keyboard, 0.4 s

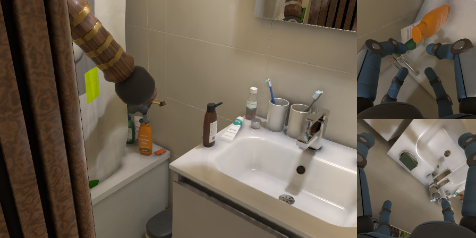R 578 249 781, 0 100 0, -76 0 64, 195, tips 0 -110 179, 109 0 179, 0 109 179, -109 0 179. L -181 707 1434, -12 79 60, 58 55 -60, 61, tips 0 40 179, 40 1 179, 0 -40 178, -40 0 178. Camera 1517, 1 46 89, 100 -2 0

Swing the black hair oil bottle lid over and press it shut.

R> r8 L> r8
